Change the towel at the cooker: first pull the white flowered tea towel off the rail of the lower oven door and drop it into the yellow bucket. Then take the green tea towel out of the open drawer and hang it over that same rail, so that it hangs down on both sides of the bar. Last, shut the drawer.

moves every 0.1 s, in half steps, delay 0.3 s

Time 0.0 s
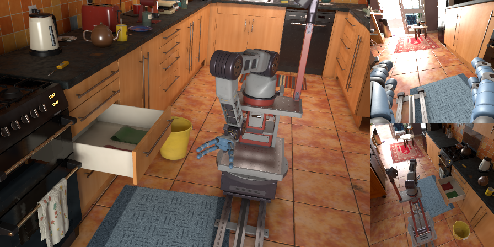C526 R537694568453517413412500548126t518426647i518574647m482574647r482426647e542599587

hold
B502500500
B508500500
B518500500
B528500500
B537500500
B545501500
B552501500
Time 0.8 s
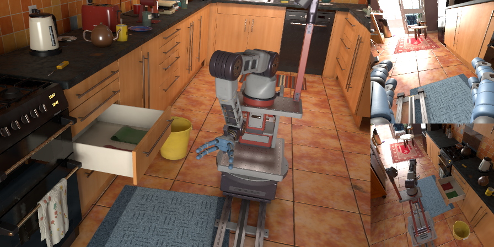C526 R535694564453517413412500548126t518426647i518574647m482574647r482426647e541599581

B558500500
B564500500
B569501500
B573501500
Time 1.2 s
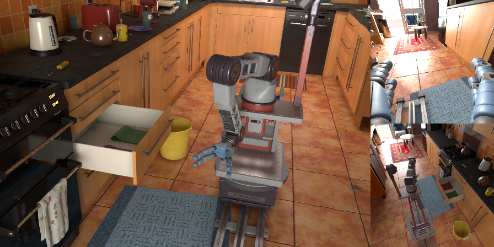C526 R532694549453517413412500547126t518426647i518574647m482574647r482426647e537599568

B575500500
B577500500
B577500500
B576501500
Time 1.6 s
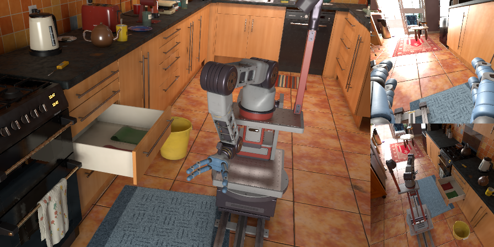C526 R524694523453517413412500548126t518426647i518574647m482574647r482426647e530599542

B573501500
B570500500
B565500500
B560501500
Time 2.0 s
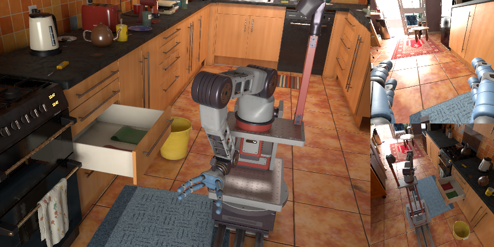C526 R515694490453517413412500548126t518426647i518574647m482574647r482426647e520599505

B554501500
B547500500
B538500500
B530500500
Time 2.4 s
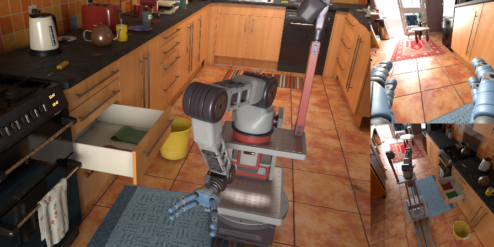C526 R509694465453517413412500548126t518426647i518574647m482574647r482426647e514599481

B521500500
B512500500
hold
hold
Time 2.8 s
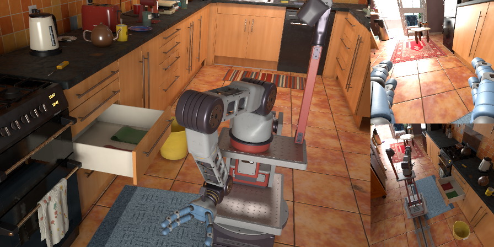C526 R505694451453517413412500548126t518426647i518574647m482574647r482426647e510599469

hold
R486502513506506501500t500503500i500497500m500497500r500503500
R470502527513512500500t500507500i500493500m500493500r500507500
R449502543522518501500t500509500i500491500m500491500r500509500
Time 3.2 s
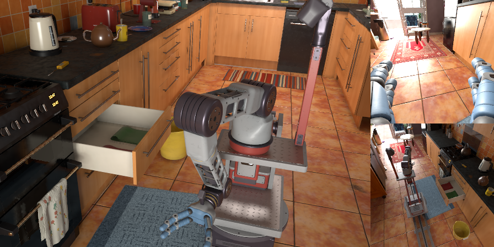C526 R504694449453517413412500548126t518426647i518574647m482574647r482426647e510599468

R437504552528522499500t500510500i500490500m500490500r500510500
R430504562528526499500t500509500i500490500m500490500r500510500
R426504565528528499500t500507500i500490500m500490500r500510500
R422506567528530499500t500505500i500489500m500489500r500511500
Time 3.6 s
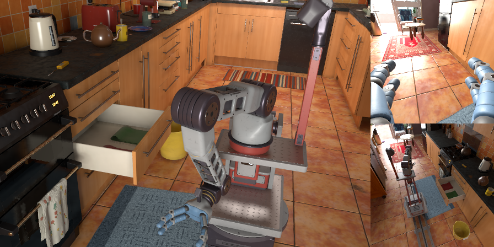C526 R497695455446525420417494555114t518435647i518565647m482565647r482435647e505592473

R420506568527530496500t500505500i500491500m500491500r500509500
R417508569525532496500t500506500i500496500m500496500r500504500
R415506572523534496500t500503500i500500499m500500499r500500499
R415508572521534495500t500505500i500487499m500487499r500513499
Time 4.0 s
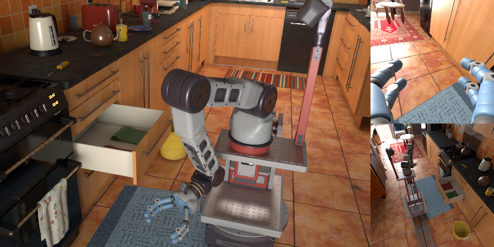C526 R482696468432539438428483567092t518444647i518552647m482552647r482448647e499583483

R414506574520536493500t500498500i500499500m500499500r500501500
R412506573516536491500t500501499i500501500m500501500r500499500
R412506573512536491500t500502499
R410508574510536490500t500503500
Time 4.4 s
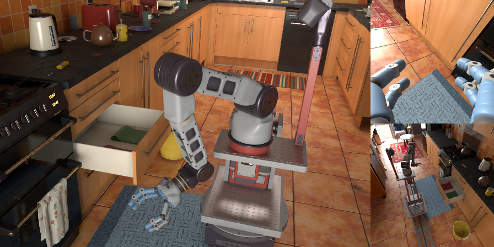C526 R467698481423548458442475577082t518449647i518547646m482547646r482453646e495577490

R410508574507536490500
R411508575504536489500
R411508575502536488500
R410506574498536487500
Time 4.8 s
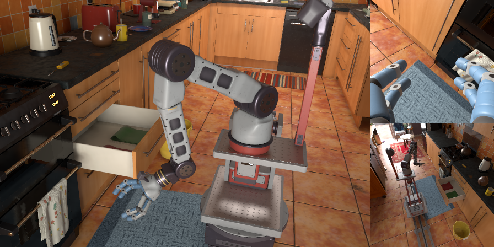C526 R446700499419557485463470588080t518451646i518547646m482547646r482453646e488570505

R410506574495536488500
R411508575493534487500
R411508575491534488500
R409508576486532488500
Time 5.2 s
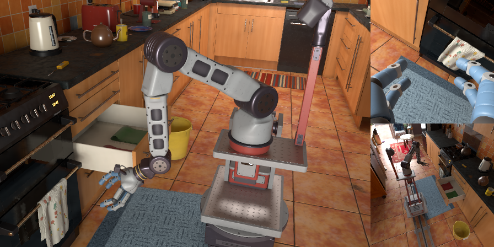C526 R428702514423563505483472594080t518452647i518547646m482547646r482452646e483568516

R409506576483530489500
R410506578482528490500
R410506577481528492500
R414508574479526493500
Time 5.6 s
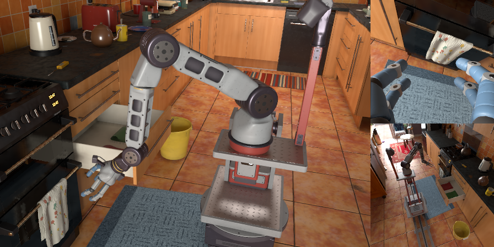C526 R410704530431571516503480598080t518452647i518547646m482547646r482452646e478569529

R422506567478522495500
R438504555481516497500
R457504538488510498500
R478502520
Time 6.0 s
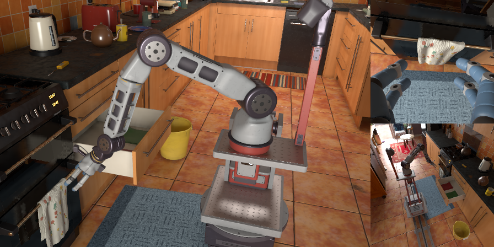C526 R393705545439577518520493598080t518452647i518547646m482547646r482452646e473573541

hold
R498500499499500502500
hold
hold
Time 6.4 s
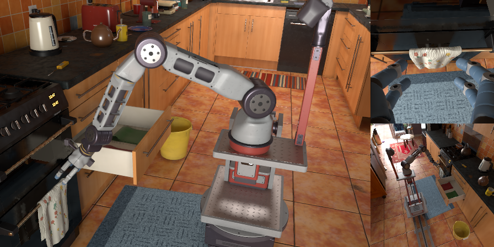C526 R385706551441579516526500596080t518452647i518547646m482547646r482452646e471576546

hold
R490516506
R478534511501500498500
R468554517
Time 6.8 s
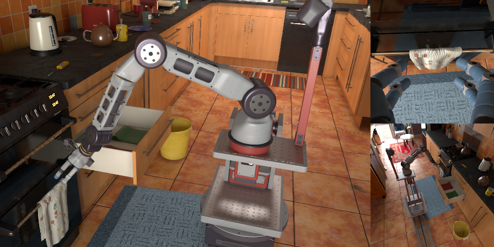C526 R385706551441579516526500596080t518452647i518547646m482547646r482452646e471576546

R463558518
R459564521
R460562519
R460560519
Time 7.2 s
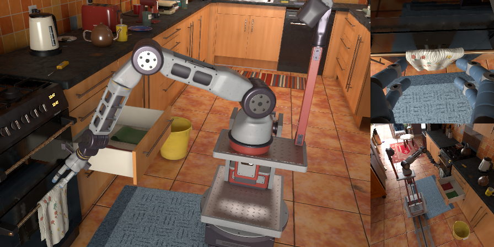C526 R380715554441579516527500596080t518452647i518547646m482547646r482452646e467585548

R463556518
R469546515
R476536510
R478528506
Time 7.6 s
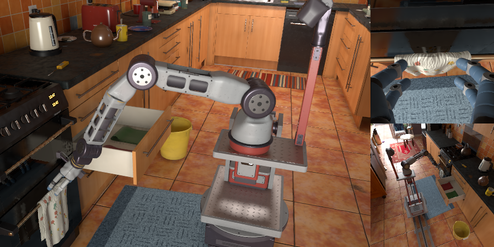C526 R372727558441579517527500596080t518452647i518547646m482547646r482452646e463600550

R479526505
R479526505499500502500
R481524506
R486516504
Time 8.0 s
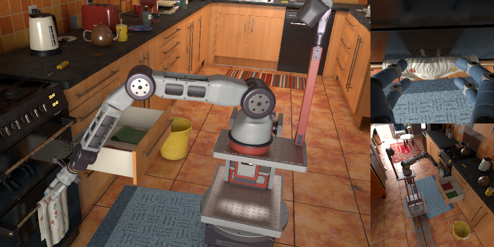C526 R367734560441579516527500596080t518452647i518547646m482547646r482452646e462609551

hold
hold
Rt500502500i500498500m500498500r500502500
Rt500505500i500494500m500495500r500505500
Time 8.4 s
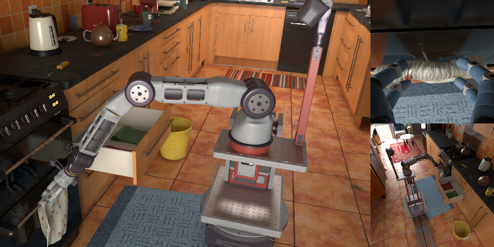C526 R365737560441579516527500596080t518452647i518548646m482548646r482452646e461614552

Rm500495500r500505500
Rt500504500i500494501m500495500r500505500
Rt500503500i500494501m500495500r500505500
Rt500504500m500495500r500505500
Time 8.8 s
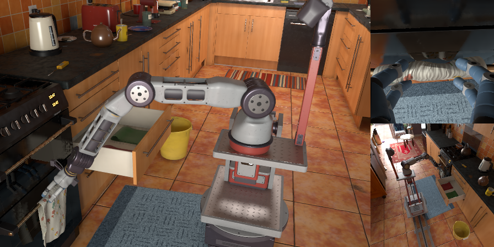C526 R365737560441579517527500596076t519454647i518546646m482545646r482455646e461614552

Rt500505500i500495500m500495500r500505500
Rt500505500i500495500m500495500r500505500
Rt500505500i500495500m500495500r500505500
Rt500505500i500495500m500495500r500505500
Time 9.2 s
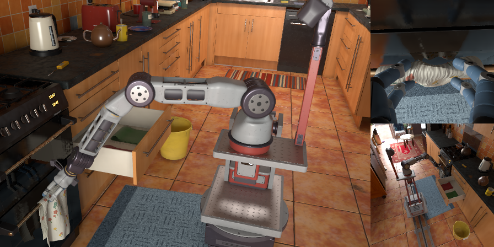C526 R365737560441579517527500596067t519459647i518542647m482540646r482461646e461614552

Rt500505500i500495500m500495500r500505500
Rt500505500i500495500m500495500r500505500
Rt500505500i500495500m500495500r500505500
Rt500506500i500495500m500495500r500505500
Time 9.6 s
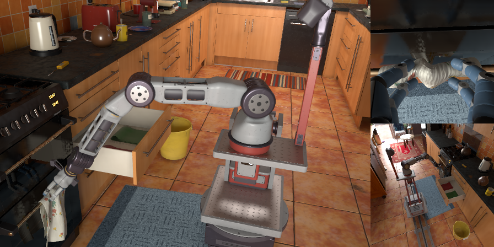C526 R365737560441579516527500596058t519465647i518538647m482535646r482467647e461614552

Rt500506500i500495500m500495500r500505500
Rt500506500i500495500m500495500r500505500
Rt500506500i500495500m500495500r500505500
Rt500506500i500495500m500495500r500505500
